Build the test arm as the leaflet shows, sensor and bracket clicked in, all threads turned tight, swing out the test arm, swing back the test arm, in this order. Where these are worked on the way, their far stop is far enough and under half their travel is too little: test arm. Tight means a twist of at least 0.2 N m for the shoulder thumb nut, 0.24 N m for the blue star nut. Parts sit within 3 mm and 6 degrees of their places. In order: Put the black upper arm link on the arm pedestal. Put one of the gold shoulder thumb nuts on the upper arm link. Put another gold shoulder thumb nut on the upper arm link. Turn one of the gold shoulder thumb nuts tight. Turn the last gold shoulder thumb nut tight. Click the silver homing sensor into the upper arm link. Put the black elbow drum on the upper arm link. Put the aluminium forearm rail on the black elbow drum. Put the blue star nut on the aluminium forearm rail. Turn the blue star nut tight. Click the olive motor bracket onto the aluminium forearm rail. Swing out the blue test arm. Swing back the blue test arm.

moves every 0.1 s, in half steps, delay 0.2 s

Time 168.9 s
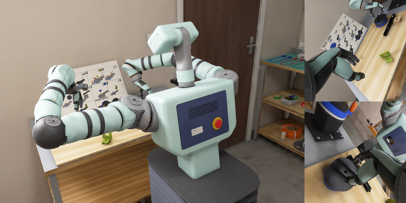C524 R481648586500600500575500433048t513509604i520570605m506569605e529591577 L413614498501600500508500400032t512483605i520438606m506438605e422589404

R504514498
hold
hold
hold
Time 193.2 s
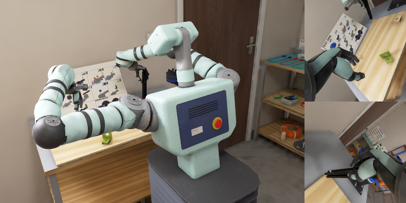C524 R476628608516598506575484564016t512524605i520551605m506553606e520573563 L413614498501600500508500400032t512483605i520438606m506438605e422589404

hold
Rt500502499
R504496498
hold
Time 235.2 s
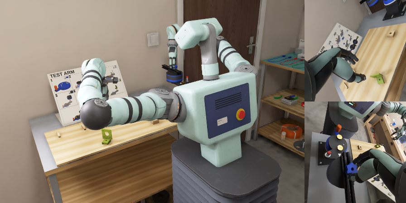C524 R525613628510598517450520416025t512520604i518557605m503556605e589581604 L439614513500600500508500400042t513488605i520434605m505433605e452583418

R504498500499618503500t504506499
R504498500499618503500t504510498i500494499m501499500
R504498498499618503500t505516496i500489497m500496499
R504498498499610503500t505522493i499485496m500494498
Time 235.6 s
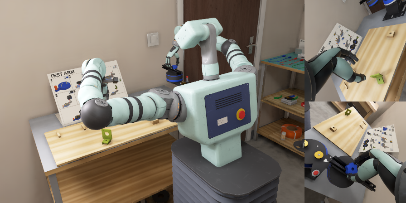C524 R525613628520598503403520486025t512520604i517558605m503558605e603585605 L439614513500600500508500400042t513488605i520434605m505433605e452583418

R503498497499568503500t506520494
Rt506518495m501495499
Rt506516496i500487497
Rt506514496i500489497m501497499
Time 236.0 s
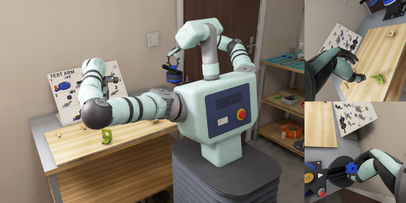C524 R525613628517598493409519536023t512521604i517558605m503557605e608584605 L440614513500600500508500400042t513488605i520434605m505433605e452583418

Rt504509498i500493499m500498500
Rt501503500i499498500m500499500
R500498496500498500500t499500500i499500500m500501500
R500498496500496500500t500499500i500501500
R502498495500486500500t500499500i500502500m500502500
R502496495500448500500t501498500i500502500m500503500
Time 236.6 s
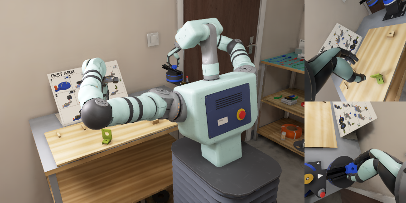C524 R525613628517598493408518534027t511519604i517559606m502558605e608585605 L440614513500600500508500400042t513488605i520434605m505433605e452583418

R501496493502410499500t501494500i500505500m500506500
R501496493500394500500t501493500i500507499m501509500
R502494495500392500500m501508500
R503494497500392500500t501497500i501502500m501503500
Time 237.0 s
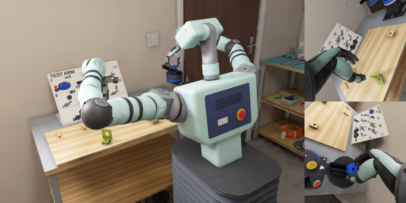C524 R525613627518598504404519480037t512515604i517564606m503564605e603585605 L439614513500600500508500400042t513488605i520434605m505433605e452583418

R505496498502390499500
R505498498502390499500
R505496496500392500500m500499500
R505496498500392500500
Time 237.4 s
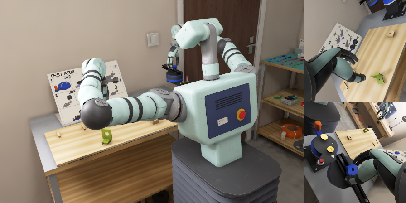C524 R525613627509598516450519415043t513512604i518567605m503567605e590580604 L439614513500600500508500400042t513488605i520434605m505433605e452583418

R505496498502390499500
R505496498504392498500
R506498499504392500500
R507498501502390499500
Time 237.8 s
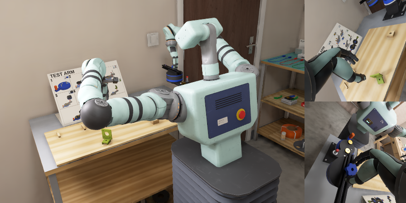C524 R525612627492598517537519409043t513512604i518566606m503567605e575573597 L439614513500600500508500400042t513488605i520434605m505433605e452583418

R508498503502390499500
R507498501502390499500
R507498501504390498500
R505496502502392499500
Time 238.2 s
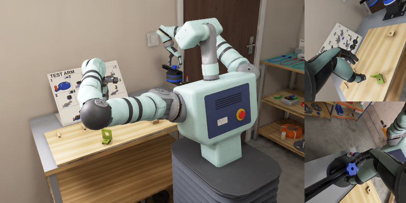C524 R525612627481598506593520468043t513512604i518566606m503567605e571565591 L439614513500600500508500400042t513488605i520434605m505433605e452583418

R503496503502392499500
R503498503500392500500
R503496501501392502500
R501496502501394502500e558500517
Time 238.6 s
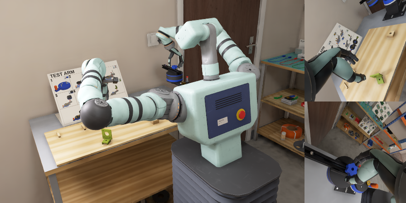C524 R525612628483598492591519538043t513512604i518566606m503567605e579559591 L439614512500600500508500400042t513488605i520434605m505433605e452583418

R501496502501394502500
R501500502501392502500
R500500500500392500500
R502500499500394500500
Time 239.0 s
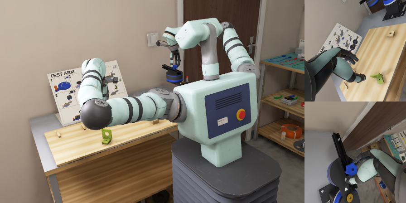C524 R525613628496598482523519595043t513512604i518566606m503567605e593560594 L439614513500600500508500400042t513488605i520434605m505433605e452583418

R501500497499402503500
R502498499499438503500
hold
hold
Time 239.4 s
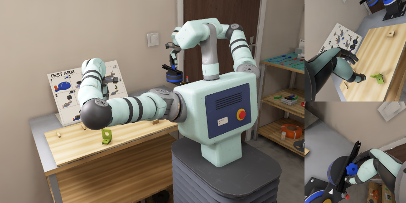C524 R525613628506598483467518592043t513512604i518566606m503567605e603563597 L440614513500600500508500400042t513488605i520434605m505433605e452583418

hold
Rt500505500i500495500m500495500
hold
Rt500505500i500494500m500495500
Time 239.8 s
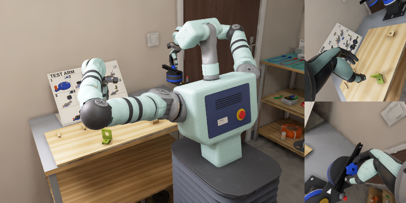C524 R525613628506598482467519593041t513513604i518565606m503566605e604564597 L439614513500600500508500400042t513488605i520434605m505433605e452583418

Rt500504500i500494500m500495500
Rt500504500m500495500
Rt500501500m500500499
Rt501512497i499491497m500496498
